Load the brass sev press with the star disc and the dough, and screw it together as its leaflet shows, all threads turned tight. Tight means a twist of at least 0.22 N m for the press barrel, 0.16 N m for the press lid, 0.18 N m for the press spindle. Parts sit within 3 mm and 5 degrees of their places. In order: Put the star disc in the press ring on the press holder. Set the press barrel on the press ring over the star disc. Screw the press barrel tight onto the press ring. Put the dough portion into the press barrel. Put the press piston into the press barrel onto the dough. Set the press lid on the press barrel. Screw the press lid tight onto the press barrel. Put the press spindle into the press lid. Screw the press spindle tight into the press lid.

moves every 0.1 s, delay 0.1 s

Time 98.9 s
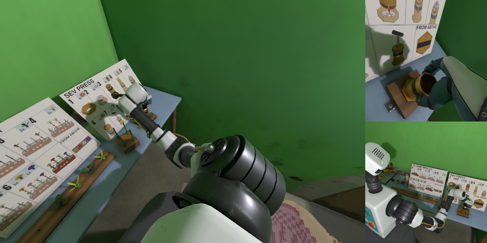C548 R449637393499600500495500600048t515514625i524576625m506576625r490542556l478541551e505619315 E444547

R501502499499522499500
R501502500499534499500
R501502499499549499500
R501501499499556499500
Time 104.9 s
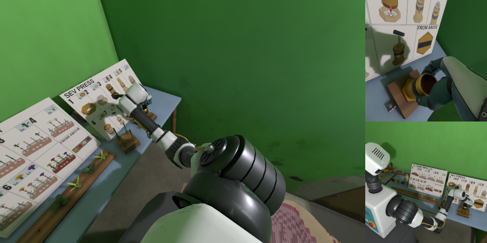C548 R449637393499600500494500600046t515514624i525574625m506575626r490542556l478541551e505619315 E444547

R502501499500519500500t503533492i497482496m500482494
R502501499500519500500t503535491i496481496m500481494
R502501500499519499500r500501500
R502501500499518500500i497481495
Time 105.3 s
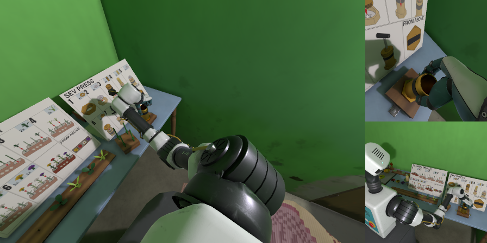C548 R449637393499600501521500598046t515514624i525574625m506575626r490542556l478542551e498617314 E444547

R502501499500519500500
R502501499500519500500
R502501499499519500500t502532492i497483496m500483495
R502501500499519500500t503535491i497481496m500481494
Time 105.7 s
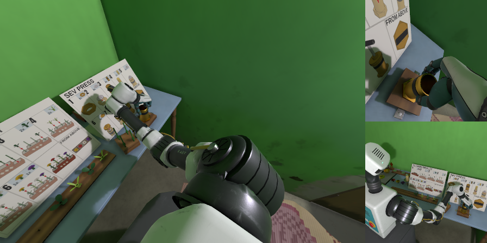C548 R449637393500600501543500590046t515514624i525574625m506575626r490543556l478542551e492614314 E444547

R502501499499519500500
R502501499500519500500i497481495
R502501499500519500500t502532492i497482495m499483494
R502501499500518500500t503535491i497481495m499481494
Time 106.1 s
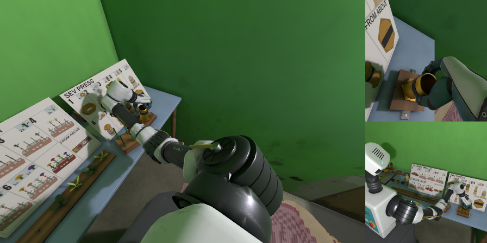C548 R449637393500600500565500576046t515514624i525575626m507576626r490543556l478542551e486609316 E444547

R502501499499519500500
R502501499499519500500
R502501499499519500500
R502501499500519500500
